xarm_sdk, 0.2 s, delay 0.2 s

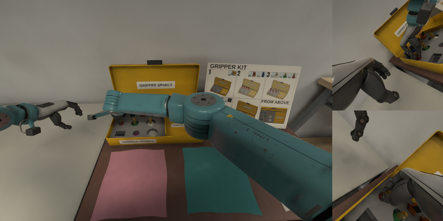R 646 93 53, 5 8 -100, 100 4 5, 5, tips 15 36 125, 22 54 126, 4 58 125. L 629 261 117, 23 -14 -96, -84 48 -27, 50, tips 15 -14 125, 21 -79 126, 4 -80 126. Base. Head -14 41. Camera 171 -21 497, 73 -19 -66, -25 -97 0
right.set_servo_cartesian([646.3, 93.2, 53.0, 177.0, -4.4, 92.3])
right.set_gripper_position(48)
right.move_thumb(15.0, 35.7, 124.7)
right.move_index(21.8, 54.1, 126.0)
right.move_middle(3.5, 58.1, 125.2)
left.set_servo_cartesian([629.4, 261.3, 117.4, -164.4, -0.2, -119.9])
left.set_gripper_position(444)
left.move_thumb(15.5, -14.1, 124.5)
left.move_index(21.2, -79.0, 125.5)
left.move_middle(4.0, -79.7, 125.6)
base.move(0.0, 0.0, 0.0)
head.move(-14.4, 41.3)

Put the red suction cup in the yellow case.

right.set_servo_cartesian([646.0, 93.3, 45.5, 177.0, -4.4, 92.3])
right.set_gripper_position(0)
right.move_thumb(16.7, 46.8, 121.5)
right.move_index(20.0, 46.5, 123.2)
right.move_middle(3.9, 53.6, 123.3)
left.move_thumb(14.8, -13.9, 124.5)
left.move_index(21.3, -78.7, 125.5)
left.move_middle(4.0, -79.9, 125.6)
base.move(-0.1, -0.2, 0.0)
head.move(-14.5, 41.3)
